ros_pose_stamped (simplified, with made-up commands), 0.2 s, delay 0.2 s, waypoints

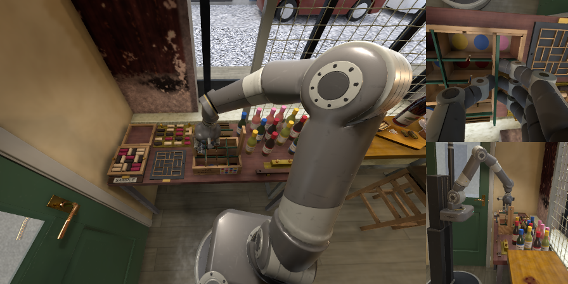R 452 290 1020, 1 13 -99, -21 97 13, 0, tips 0 -13 175, 30 7 178, 0 8 177, -30 8 177. Base. Camera 13 170 1664, 59 11 -80, 18 -98 0
pose: {position: {x: 0.4518, y: 0.2900, z: 1.0200}, orientation: {x: -0.103, y: 0.992, z: 0.065, w: 0.010}}
gripper: {position: 0.0000}
thumb: {thumb_x: 0.0000, thumb_y: -0.0128, thumb_z: 0.1748}
index: {index_x: 0.0303, index_y: 0.0075, index_z: 0.1776}
middle: {middle_x: 0.0000, middle_y: 0.0080, middle_z: 0.1773}
ring: {ring_x: -0.0303, ring_y: 0.0083, ring_z: 0.1770}
base: {forward: 0.0000, left: 0.0000, turn_left: 0.000}

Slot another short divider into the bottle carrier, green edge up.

pose: {position: {x: 0.4527, y: 0.2911, z: 0.9957}, orientation: {x: -0.103, y: 0.992, z: 0.065, w: 0.008}}
thumb: {thumb_x: 0.0000, thumb_y: 0.0197, thumb_z: 0.1553}
index: {index_x: 0.0303, index_y: -0.0132, index_z: 0.1676}
middle: {middle_x: 0.0000, middle_y: -0.0102, middle_z: 0.1688}
ring: {ring_x: -0.0303, ring_y: -0.0077, ring_z: 0.1698}
